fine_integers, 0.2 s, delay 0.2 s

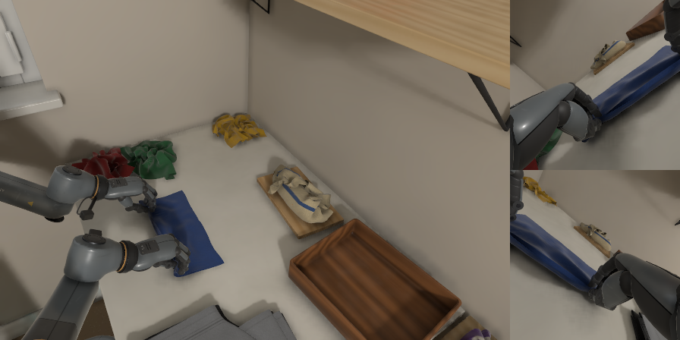R 437 -7 24, 31 3 -95, 94 14 31, 0, tips 17 44 121, 24 57 124, 6 56 124, -13 52 121. L 403 202 23, 31 4 -95, -94 -14 -31, 0, tips 17 -43 121, 24 -57 124, 6 -57 123, -13 -54 121. Camera 405 -538 740, 31 70 -64, 92 -38 3
43690,-675,2401,19047,21961,3361,0,1727,4360,12134,2442,5725,12443,560,5581,12386,-1300,5187,12086,40342,20163,2291,-21915,18870,-3042,0,1719,-4327,12077,2446,-5745,12380,560,-5666,12306,-1318,-5378,12082

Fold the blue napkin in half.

43173,-685,2462,19046,21962,3361,27,1778,3959,12183,2492,5726,12343,560,5930,12386,-1351,5745,12085,39920,20127,2337,-21916,18868,-3044,16,1770,-3825,12128,2496,-5896,12330,560,-6115,12355,-1368,-6135,12082
